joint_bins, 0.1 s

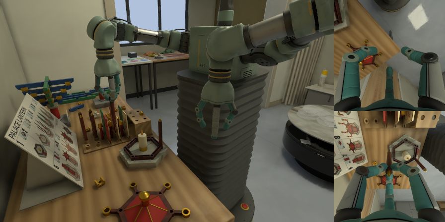R joints 103 27 -97 90 -114 109 68, 532 -126 278, 0 -1 -100, -76 65 -1, 9, tips 0 -13 145, 10 6 146, -10 6 146. L joints 126 50 -129 132 -102 81 -154, 368 243 240, 0 0 -100, -92 39 0, 62, tips 0 39 147, 33 -20 147, -34 -19 147. Torso joints 375. Base. Camera 799 552 532, -57 -71 -41, -78 63 -2

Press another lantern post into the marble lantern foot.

127 122 131 134 127 128 141 53 128 128 128 128 128 128 128 128 128 128 128 128 128 128 128 128 111 128 128 128 128 128 128 128 128 128 128 128 128 128
